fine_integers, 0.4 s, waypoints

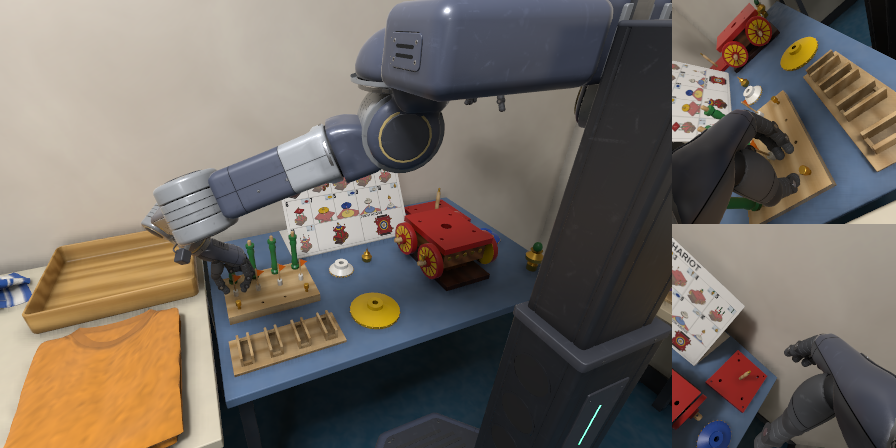R 513 -321 404, 0 0 -100, 99 17 0, 96, tips 15 -12 123, 21 106 124, 4 106 125, -13 107 122, -28 104 102. L 398 453 54, 0 0 -100, 0 100 0, 24, tips 15 -27 124, 24 -67 126, 7 -66 126, -10 -40 66, -22 -39 59. Base. Camera -343 458 625, 82 -30 -49, -35 -94 -2
51338,-32083,40355,-20197,-24037,35,9600,1497,-1205,12306,2110,10567,12423,397,10634,12532,-1253,10670,12162,-2814,10437,10222,39822,45273,5394,22,-31413,14,2429,1506,-2731,12411,2353,-6669,12553,657,-6650,12553,-971,-4012,6617,-2160,-3938,5920,0,0,0

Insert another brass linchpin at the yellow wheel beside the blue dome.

51336,-32071,40355,-20194,-24034,18,9600,1492,-1200,12307,2112,10562,12425,393,10631,12533,-1256,10666,12164,-2816,10434,10224,39861,45241,852,24,-31413,16,2370,1520,-2716,12414,2351,-6675,12552,661,-6668,12559,-971,-4014,6631,-2144,-3920,5871,-2,1,3
